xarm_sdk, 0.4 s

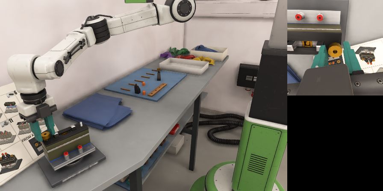R 540 610 1002, 0 0 -100, 12 99 0, 33. Base. Camera -35 934 1397, 47 -78 -42, -86 -50 -3
arm.set_servo_cartesian([539.8, 610.2, 1002.5, -179.8, 0.0, 173.2])
arm.set_gripper_position(303)
base.move(0.0, 0.0, 0.0)

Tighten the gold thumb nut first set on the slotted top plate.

arm.set_servo_cartesian([540.6, 610.3, 1002.7, -180.0, -0.3, 224.3])
